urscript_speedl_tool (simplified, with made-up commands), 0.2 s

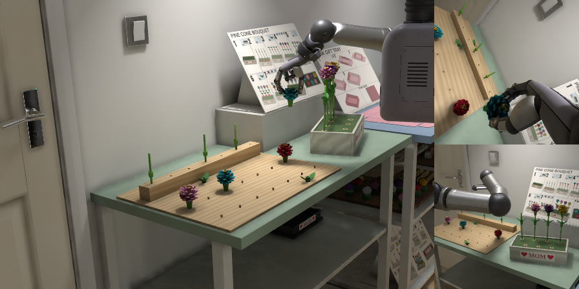R 208 316 1680, 4 99 12, -93 -1 37, 42, tips 13 11 105, 20 67 105, 5 65 105, -9 36 47. Base. Camera 1311, -1 27 96, 100 5 0

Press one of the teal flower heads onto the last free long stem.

speedl(in_tool([-0.182, -0.075, -0.129, -0.02, 0.00, -0.09]), a=5)
rq_move(167)
set_thumb([0.000, -0.005, 0.002])
set_index([0.000, 0.000, 0.000])
set_middle([-0.001, 0.006, 0.001])
set_ring([0.000, 0.000, 0.000])
set_base([0.000, 0.000, 0.00])
